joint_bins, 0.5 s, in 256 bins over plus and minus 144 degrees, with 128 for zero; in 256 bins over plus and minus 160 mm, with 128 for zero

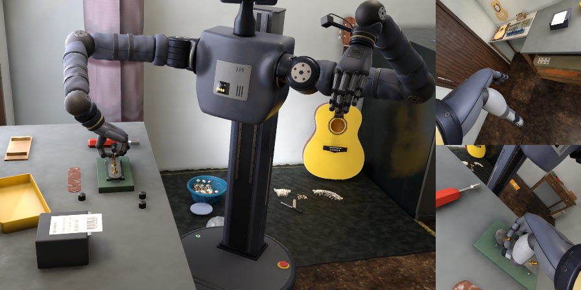R joints 98 51 -114 95 131 -81 -108, 432 -235 38, 0 -1 -100, -78 63 0, 1, tips 18 34 106, 18 57 108, 6 44 67, -9 40 60, -21 39 54. L joints 24 93 25 117 98 -99 29, 374 411 345, 0 0 -100, -100 0 0, 96, tips 15 12 123, 21 -106 124, 4 -106 125, -13 -107 122, -28 -104 102. Torso joints 584. Camera 1607 669 740, -83 -39 -40, -45 89 6

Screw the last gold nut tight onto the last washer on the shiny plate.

133 143 122 143 118 158 173 0 128 128 128 128 128 128 128 128 126 128 128 127 128 129 126 128 127 128 128 127 127 128 255 128 128 128 128 128 128 128 128 128 128 128 128 128 128 128 131
